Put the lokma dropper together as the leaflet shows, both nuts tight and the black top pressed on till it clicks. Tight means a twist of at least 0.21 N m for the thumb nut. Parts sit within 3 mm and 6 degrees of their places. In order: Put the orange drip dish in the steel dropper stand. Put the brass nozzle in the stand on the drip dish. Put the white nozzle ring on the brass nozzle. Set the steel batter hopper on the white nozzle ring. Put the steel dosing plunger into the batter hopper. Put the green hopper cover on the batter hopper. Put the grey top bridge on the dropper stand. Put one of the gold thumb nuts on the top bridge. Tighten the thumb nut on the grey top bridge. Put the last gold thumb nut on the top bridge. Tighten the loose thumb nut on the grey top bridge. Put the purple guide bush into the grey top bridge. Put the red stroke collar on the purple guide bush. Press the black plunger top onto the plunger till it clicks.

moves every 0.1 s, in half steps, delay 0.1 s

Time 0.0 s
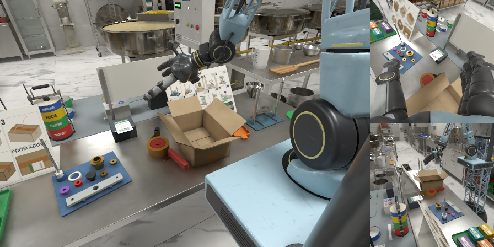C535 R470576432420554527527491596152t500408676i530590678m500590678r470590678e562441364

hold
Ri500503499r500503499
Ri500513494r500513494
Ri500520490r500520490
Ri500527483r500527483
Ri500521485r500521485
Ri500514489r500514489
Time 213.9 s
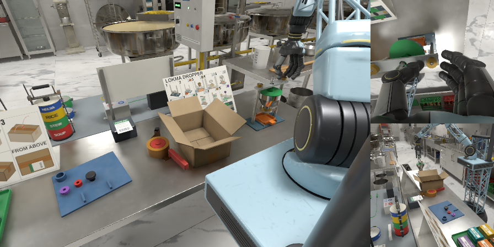C535 R629601508500600500590500544038t500468676i530529678m500530678r470529678e596473413

R498500500500408500500
R500500498500408500500
R500500498500406500500e540504488
R498500500498406500500
R500500500498408500500
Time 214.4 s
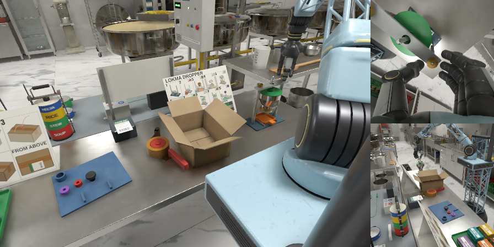C535 R628601508500600500524500597038t500468676i530529678m500530678r470529678e605474410

R500500500500408500500
R500500500500408500500
R500500500500408500500
R500500500500408500500e543508490
R500500498500408500500
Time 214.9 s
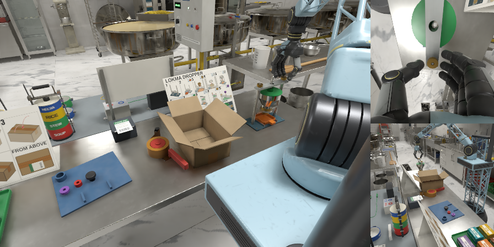C535 R628601508501600500441500581038t500468676i530529678m500530678r470529678e615476407

R501500498500408500500
R498500500500406500500
R498500500500406500500
R500500500498408500500
R500500500498408500500
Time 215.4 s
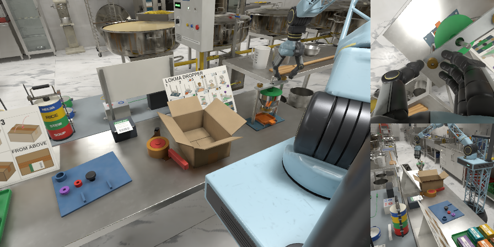C535 R628601508500600500401500516038t500468676i530529678m500530678r470529678e622478405

R500500500500408500500e541520490
R500504498500408500500
R500506500500412500500t500503500i500498500m500499500r500498500
R499508502500428500500t500502499i500499500m500500501r500499500
R500508500500448500500t500505499i500498500m500498500r500497500
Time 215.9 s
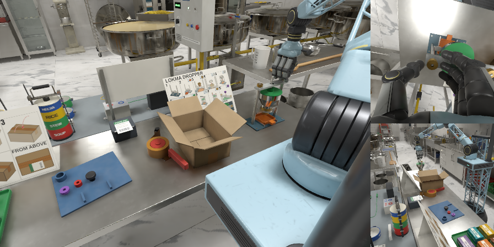C535 R628602508500600500426500433037t500470676i530528678m500530678r470528678e633484403

R500504498500472500500t500503500i500498500m500497500r500497500
Rt500504500i500495500m500494500r500495500
Rt500504500r500495500
R500500500t500504500i500495500m500495500r500495500
Rt500499500i500499500m500499500r500499500
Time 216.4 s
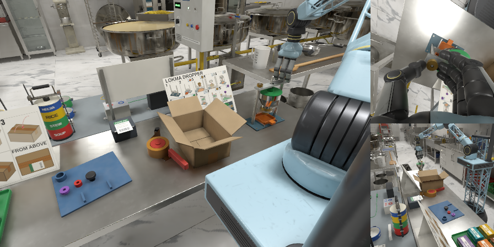C535 R628602508500600500435500424027t500474676i530524678m500524678r470523678e635485403

Rt500503499m500498499r500499499
Rt500506498i500498499m500496498r500498499
Rt500509497i500497499m500495498r500497499
hold
Rt500508498i500497500m500494499r500497500
hold
Rm500493499
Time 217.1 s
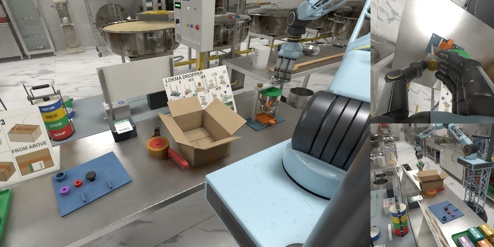C535 R628602508500600500435500424025t500476675i530519677m500524678r470518677e635485403

R498498499500504500500t500508497i500498499m500492498r500498499
R500498498500522500500
R500500498500544500500t500509498
R498500499500570500500m500492498
R498498499500586500500e472482505
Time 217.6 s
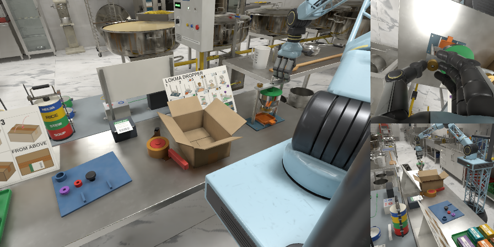C535 R628602508500600500419500441024t500476675i530517676m500524678r470517676e633484404

R498498499502594500500
R500500498502594500500t500508497
R498500500500594500500
R498500500500594500500t500507498
R500500500500594500500
